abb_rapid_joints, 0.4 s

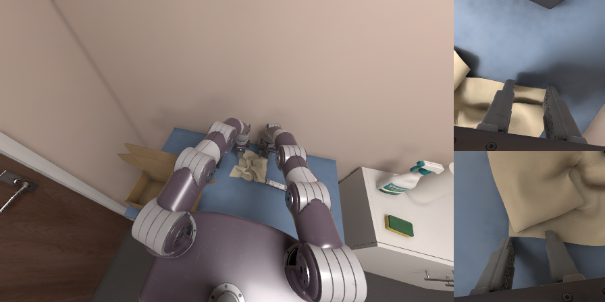R joints -13 95 -2 32 0 55 14, 603 -64 828, -1 0 -100, 1 100 0, 41. L joints -12 81 11 43 0 44 -69, 583 81 829, 1 0 -100, 99 16 1, 38. Torso joints 814. Base. Camera 15 18 1678, 55 14 -82, 24 -97 0
T_ROB_R: MoveAbsJ [-13.1,95.1,-2.0,31.7,-0.1,55.4,13.6], vmax, fine, tool0;
T_ROB_R: g_MoveTo 40.6;
T_ROB_L: MoveAbsJ [-11.8,80.8,11.5,42.9,-0.5,44.4,-68.6], vmax, fine, tool0;
T_ROB_L: g_MoveTo 38.1;
Set_torso [813.5];
Set_base [0.0,0.0,0.0];

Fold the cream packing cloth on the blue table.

T_ROB_R: MoveAbsJ [-13.4,90.3,2.6,37.7,-0.1,47.7,13.8], vmax, fine, tool0;
T_ROB_L: MoveAbsJ [-12.1,82.4,11.2,41.8,-0.5,44.1,-68.3], vmax, fine, tool0;
Set_base [-0.1,0.0,0.0];
